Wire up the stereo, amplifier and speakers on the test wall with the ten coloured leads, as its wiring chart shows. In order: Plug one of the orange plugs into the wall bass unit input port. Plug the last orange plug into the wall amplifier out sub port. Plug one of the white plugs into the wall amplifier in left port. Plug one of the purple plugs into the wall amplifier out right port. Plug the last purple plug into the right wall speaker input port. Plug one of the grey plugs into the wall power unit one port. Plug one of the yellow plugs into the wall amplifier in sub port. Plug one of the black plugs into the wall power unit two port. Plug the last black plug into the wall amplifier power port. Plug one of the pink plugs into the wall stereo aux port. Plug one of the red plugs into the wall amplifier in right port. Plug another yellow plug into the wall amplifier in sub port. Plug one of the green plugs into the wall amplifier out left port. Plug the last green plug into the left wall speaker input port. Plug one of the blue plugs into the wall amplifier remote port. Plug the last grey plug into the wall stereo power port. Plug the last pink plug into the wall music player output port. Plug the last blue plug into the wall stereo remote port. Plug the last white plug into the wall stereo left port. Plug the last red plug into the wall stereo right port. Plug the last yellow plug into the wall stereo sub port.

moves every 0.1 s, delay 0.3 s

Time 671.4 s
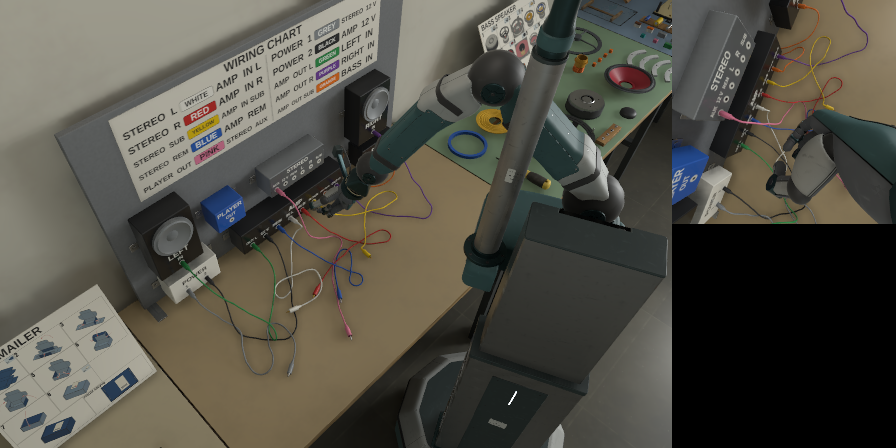C551 R486771482414549484537581546010t518529606i518565608m506543574e572653458

B500500438
B500500432
R501500500 B500500431
B500500434
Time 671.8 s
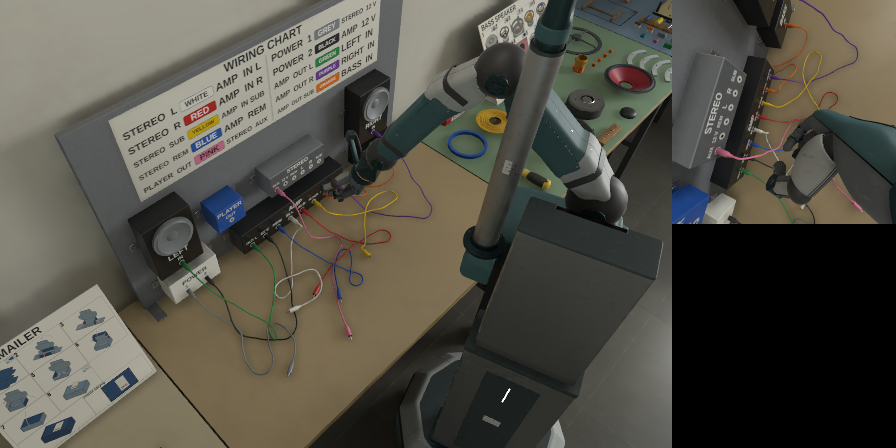C551 R495771499413549495543581541010t518529606i518565608m506543574e576653463

B500500442
B500500453
R499500499 B500500467
B500500483
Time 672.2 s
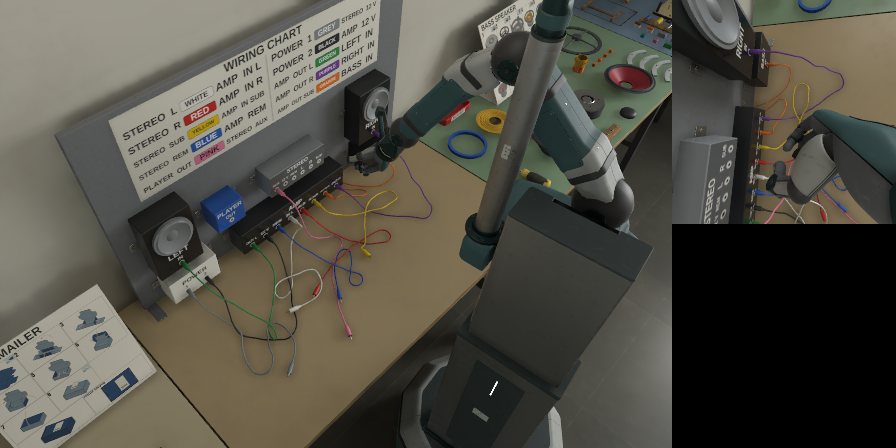C551 R513771524414549513550581531010t518529606i518565608m506543574e585653472

B496500496
R499500499 B487500501
B474500501
B462500501
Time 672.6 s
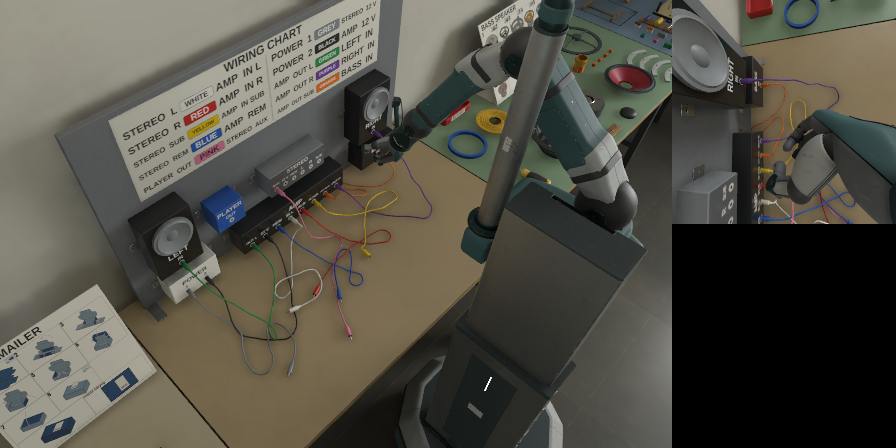C551 R521771533415549520552581527010t518529606i518565608m506543574e590653476

B452500501
B444500500
B440500500
B438500500
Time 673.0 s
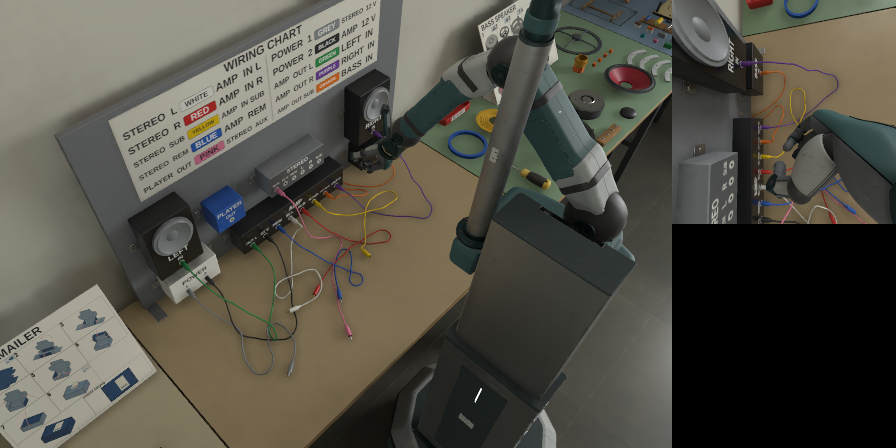C551 R511771524415549520552581527010t518529606i518565608m506543574e582653469

B439500500
B443500500
B450500500
B460500500
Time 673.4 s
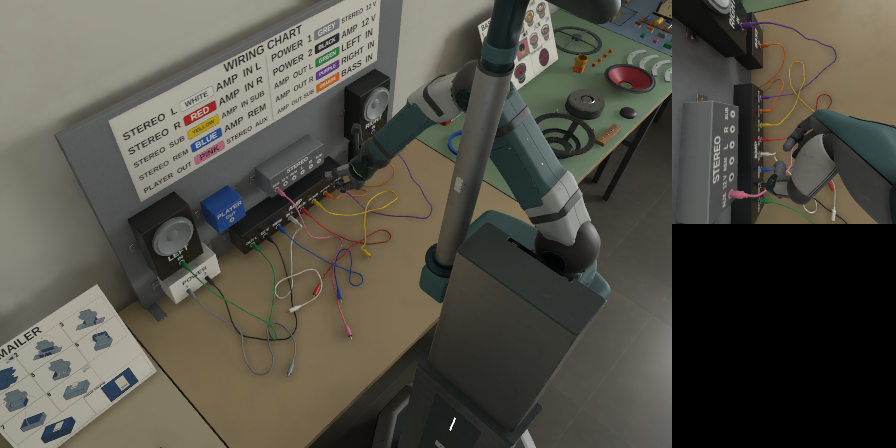C551 R492771505415549520552581527010t518529606i518565608m506543574e564653451

B471500500
B484500500
B495500503
B500500514
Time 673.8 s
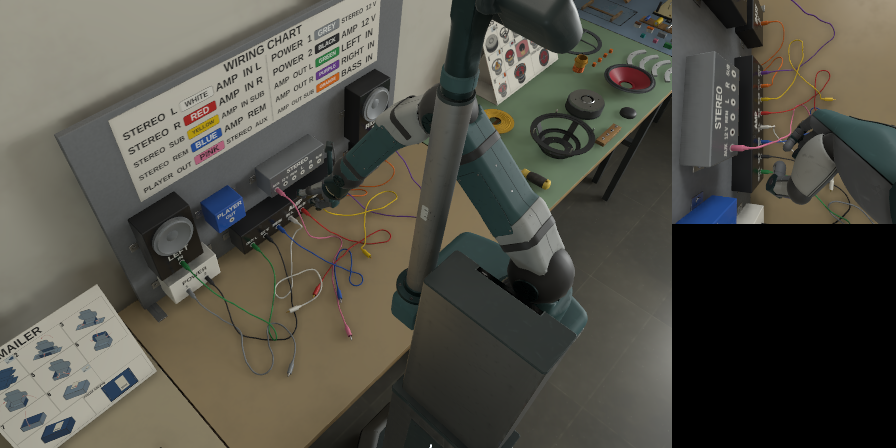C551 R478771491415549520552581527010t518529606i518565608m506543574e548653435

B501500529
B500500545
R499500498 B500500557
R500500499 B500500565
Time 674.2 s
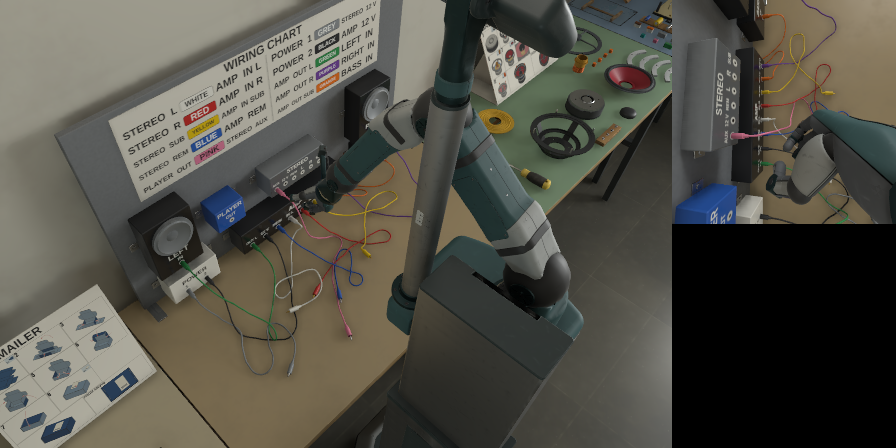C551 R474771487414549517551581528010t518529606i518565608m506543574e545653432

R500499500 B500500568
B500500568
B500500563
B500500555
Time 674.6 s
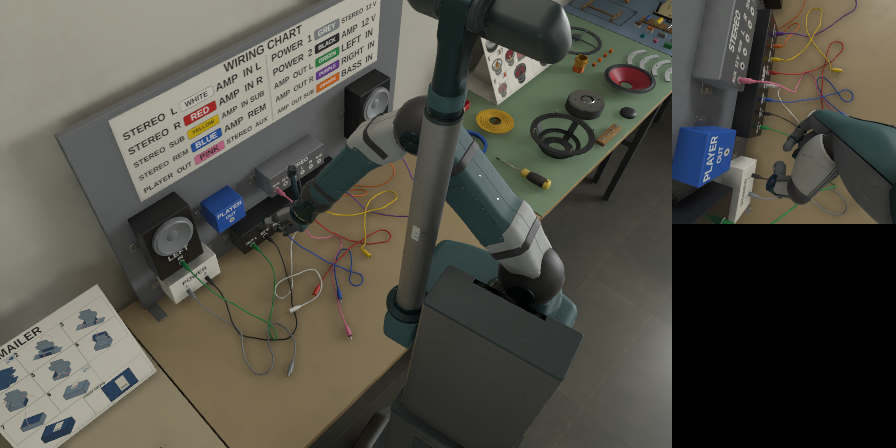C551 R456771465413549502546581537010t518529606i518565608m506543574e537653425

B500500543
R501500500 B500500528
R501500501 B500500512
hold
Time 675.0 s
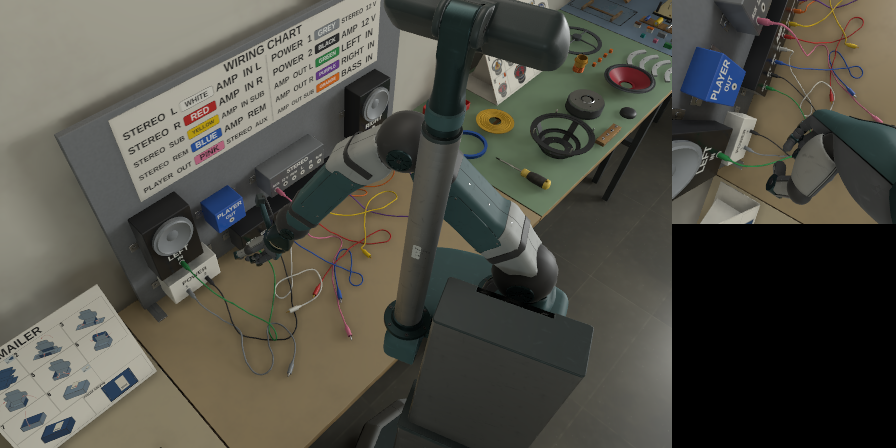C551 R443771441414549486538581545010t518529606i518565608m506543574e529653416

R501500501
hold
hold
R502503498503496500500
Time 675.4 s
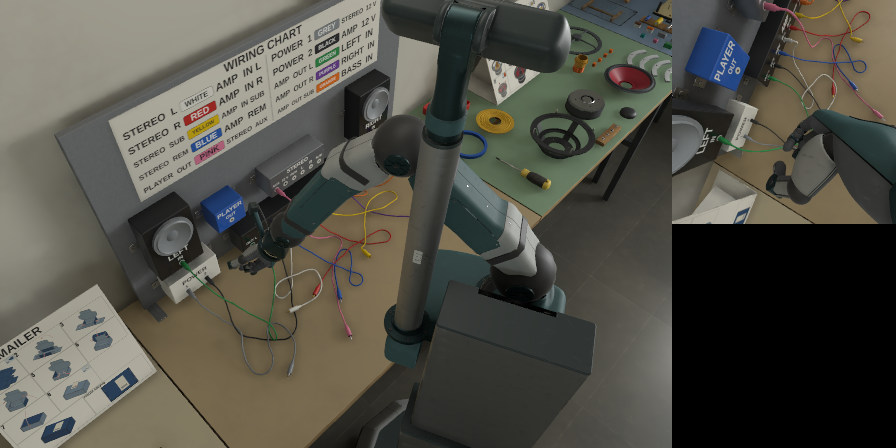C551 R441771437414549483537581546010t518529606i518565608m506543574e528653413

R504506497505491499500
R506508496507487498500
R507510495509484498500
R508512494511481498500
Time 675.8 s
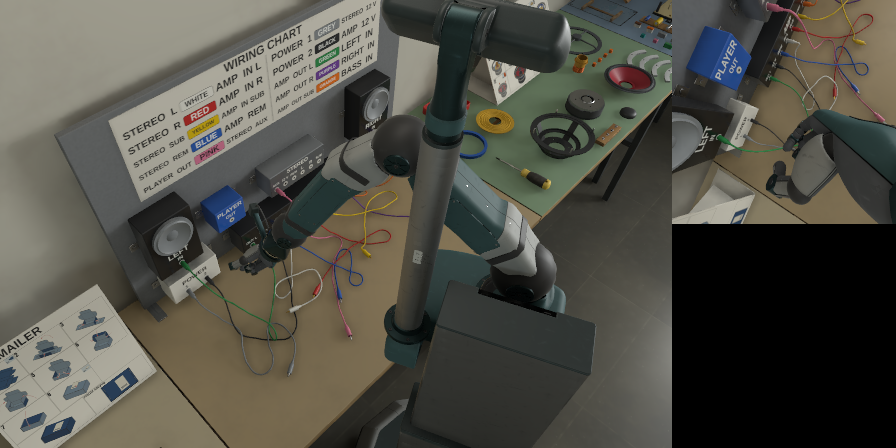C551 R442772436415549480535579550010t518529606i518565608m506543574e528653413

R509514493512479498500
R509515492513478498500
R509514492514477498500
R510514491514476497500
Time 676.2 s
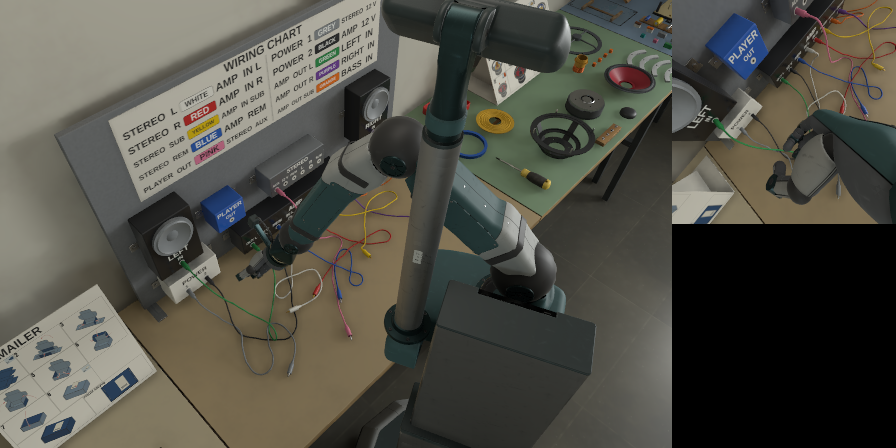C551 R446777433424556467522570569010t518529606i518565608m506543574e527654414

R510515491514476497500
R509515490514476498500
R508514490514476498500
R509514490514477497500
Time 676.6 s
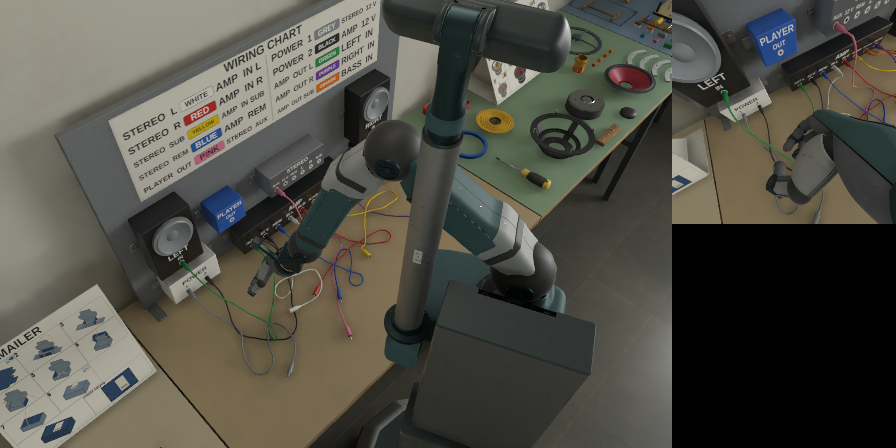C551 R450784429440567456496553585010t518529606i518565608m506543574e524657415

R509514490514477497500
R509515490514477498500
R509515490514477498500
R509514490515477498500
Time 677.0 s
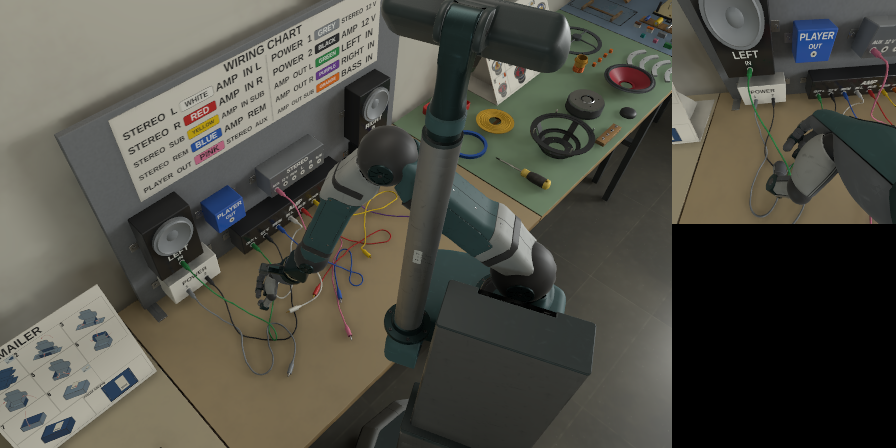C551 R455791425460579453467535588010t518529606i518565608m506543574e522660415

R509514489515476497500
R508514489515476497500
R508514489514477498500
R509514489514477498500
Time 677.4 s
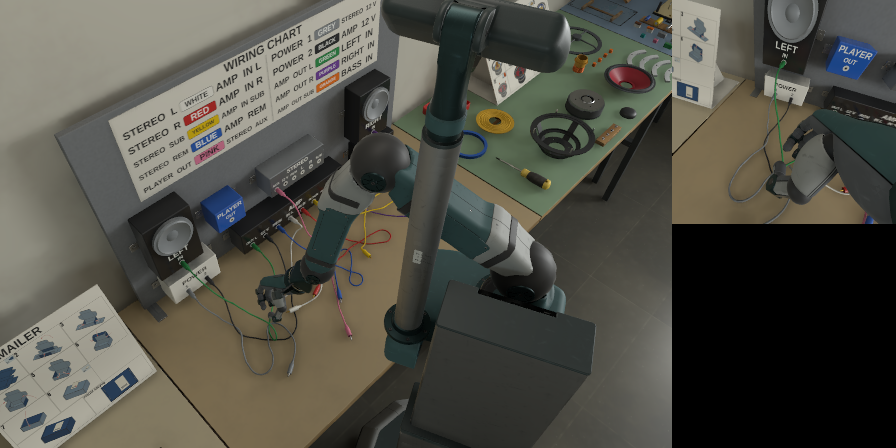C551 R460798421478590462438518576010t518529606i518565608m506543574e519663414

R509514489514477498500
R509513489513479498500
R508513489512480499500
R508515489511482499500
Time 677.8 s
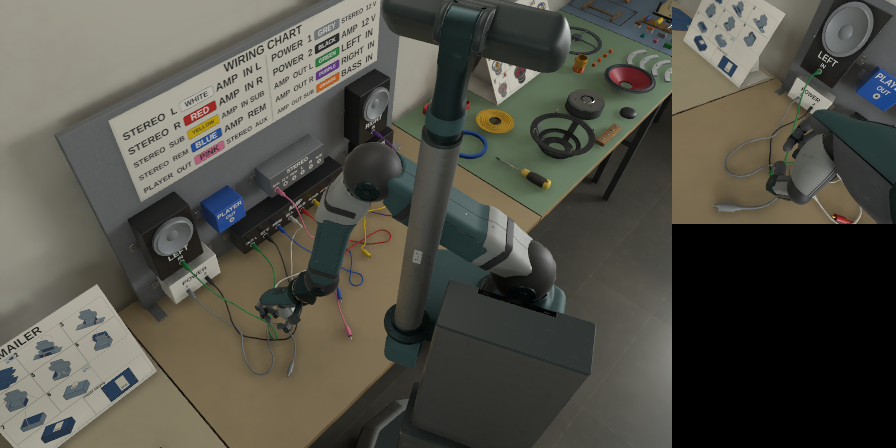C551 R464804418493597478415506552010t518529606i518565608m506543574e516667412

R509518490509485499500
R510522490506490500500
R510525491503495500500
R509523492501497500500
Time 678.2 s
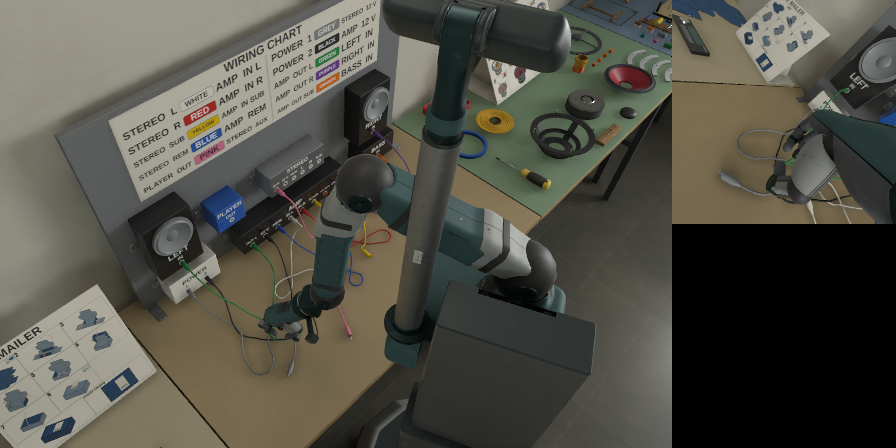C551 R468811414500600495403501526010t518529606i518565608m506543574e513671410

R507518494
R505513496
R503509497
R501504498500500500500
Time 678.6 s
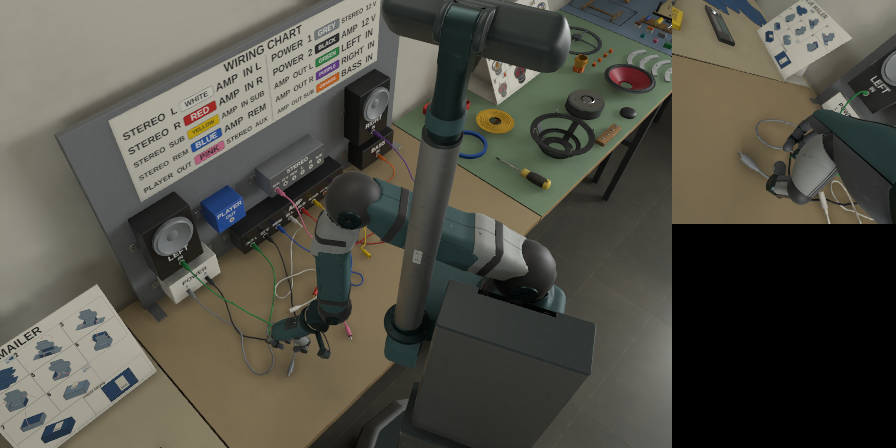C551 R472821410500600499402500518010t518529606i518565608m506543574e508680409

R501502499
R501501499
hold
hold
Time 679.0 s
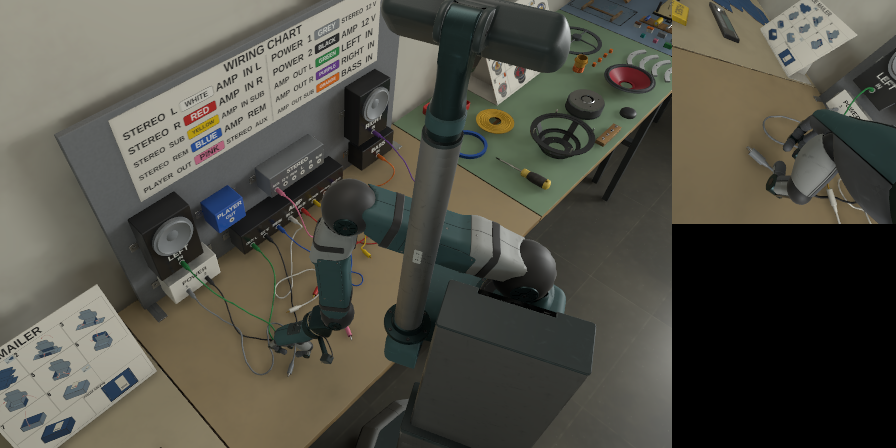C551 R473824410500600499402500518010t518529606i518565608m506543574e507684408

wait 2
R499508495499500500500
R498516490
R497519491499500500500
R499518494499500500500
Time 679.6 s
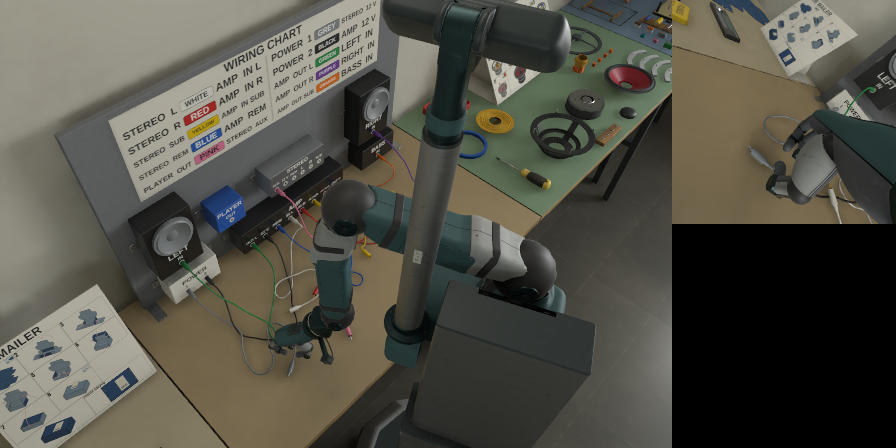C551 R473825409500600498402500518010t518529606i518565608m506543574e507684408

R500515497
R500510499500500501500
R500505499
hold
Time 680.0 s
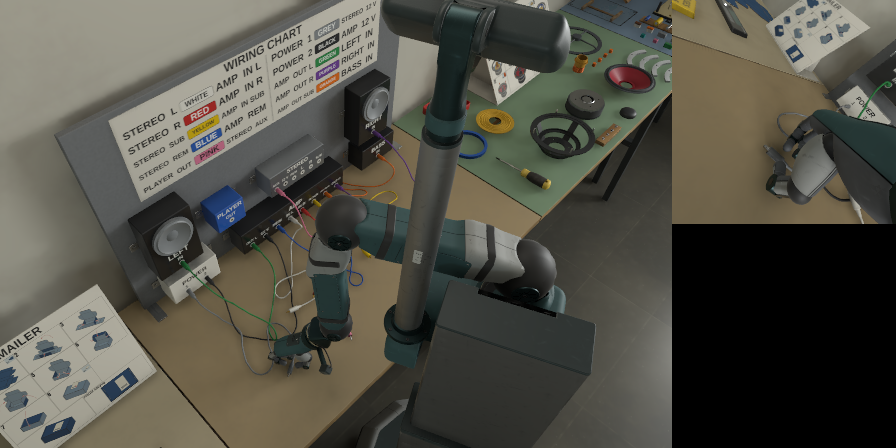C551 R472833406500600496402501517010t518529606i518565608m506543574e504691406

hold
Rt500505500i501495500
hold
hold
Ri500496500
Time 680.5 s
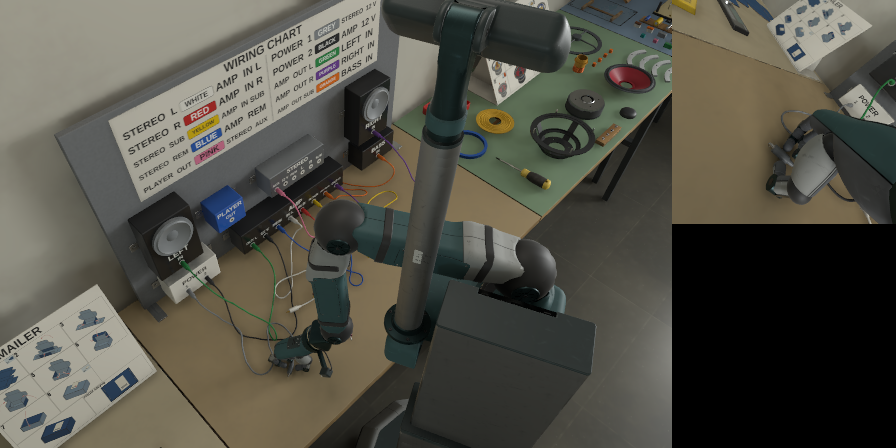C551 R472835406499600496402500517010t518529606i518564607m506543574e503694406

Rt500501500i500496500
Rt500502500i500496500
Rt500499499i500500499m500500499
Rm500500498
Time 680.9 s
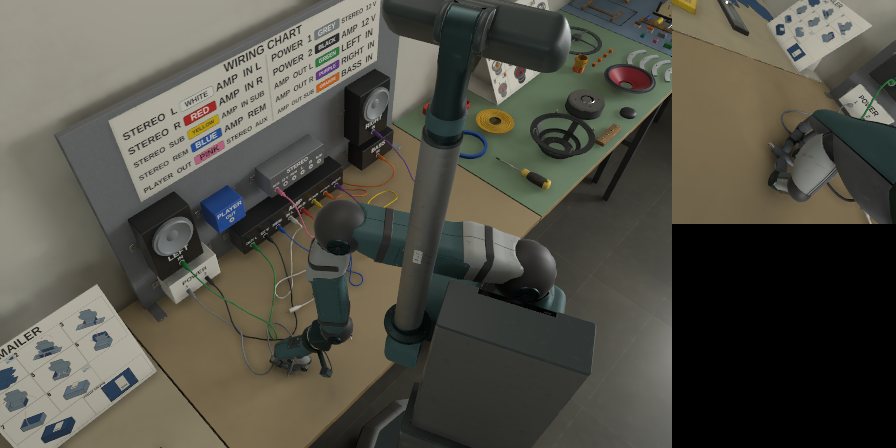C551 R472835405499600496402500517002t518534606i518559608m506543574e503694406

R500501500499501500500t500502499i500498499m500500497
R500500500496505501500m500500497
R501500501493510501500t500502500
R501500501492512502500m500500498
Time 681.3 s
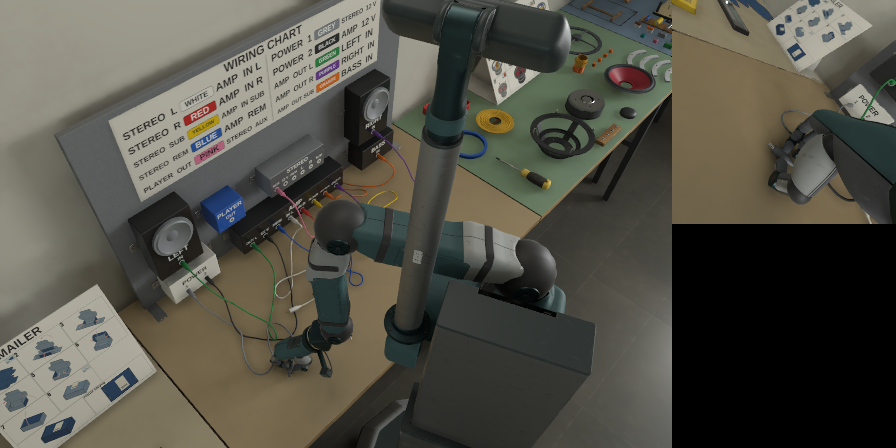C551 R472835405499600496402500517003t518533606i518558607m507543573e503694406

R500500500492512503500
R500500500492511503500
R501501500492511503500
R501501501492511504500
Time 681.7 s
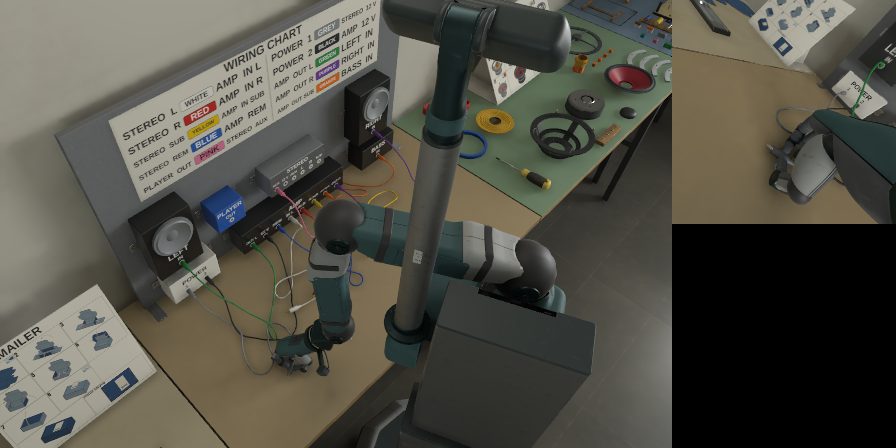C551 R472835405496599486405500532001t517534606i518557607m507543570e503695407

R501501501492511504500
R501501500492510504500
R501501500493510505500
R500501500493509505500
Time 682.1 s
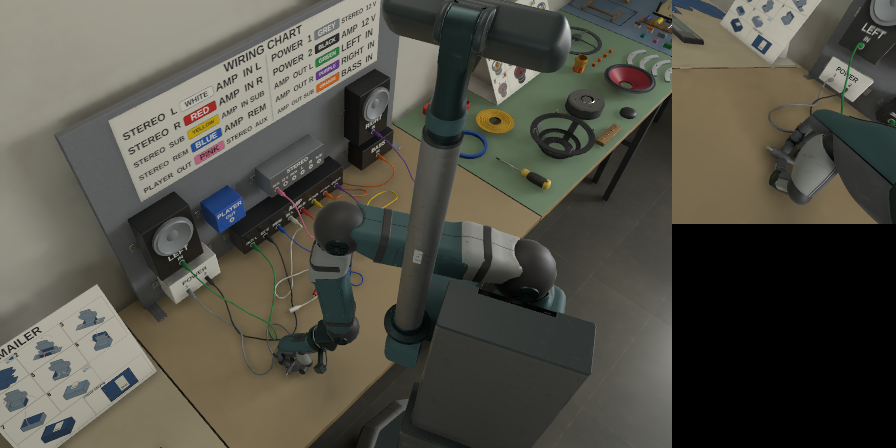C551 R472835405487596476412500547001t517534606i518557607m507543569e503697407

R500501500493509505500
R500501500493508506500
R501501499493508506500
R501501499493507506500
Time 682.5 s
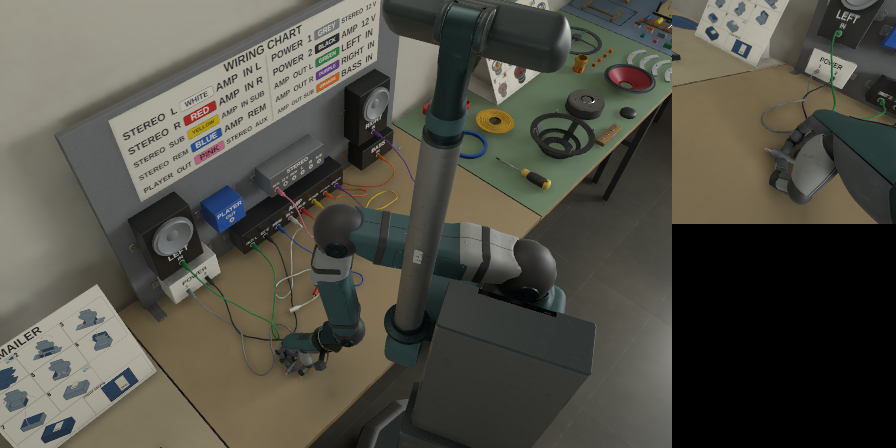C551 R471835405477592468420500560001t517534606i518557607m507543569e503700408

R500501500494506506500
R500501500497504504500
hold
R500501500500500500500
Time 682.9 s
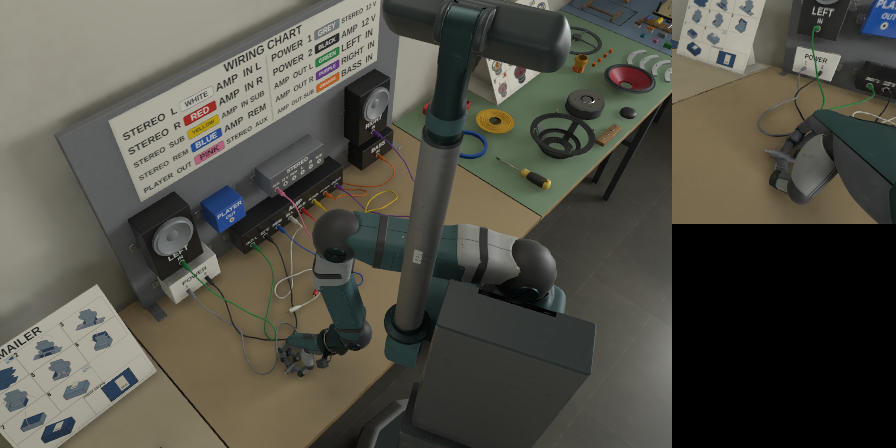C551 R471835404464585462427500569001t517534606i518557607m507543569e502703408

hold
Rt500502499i500497499
Rt501505498i501494497
R500500500t501509496i502491495m500501498
R500498500t501511495i502490494m500500497
R500495500t501510496i502491496m500500497
R500492500t501508497i501493497m500500497
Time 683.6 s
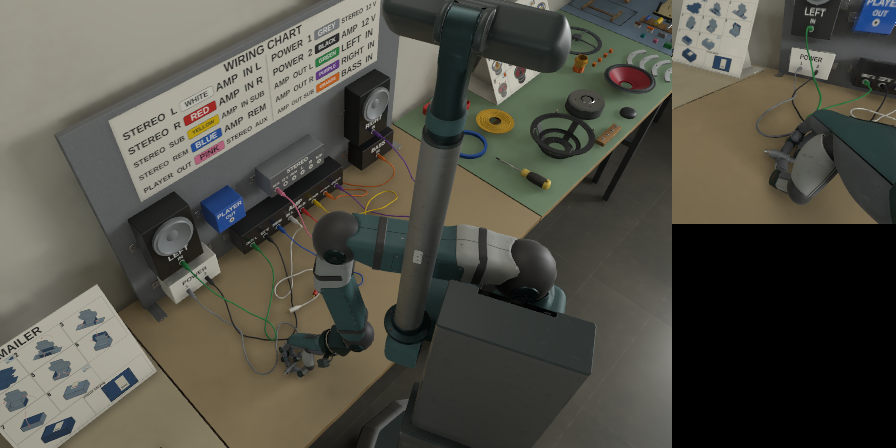C551 R471835404462584461429500570001t518534606i519557607m507543569e502705408

R500490500m500500497
R500487499m500501498
R500484499m500501498
R500483500
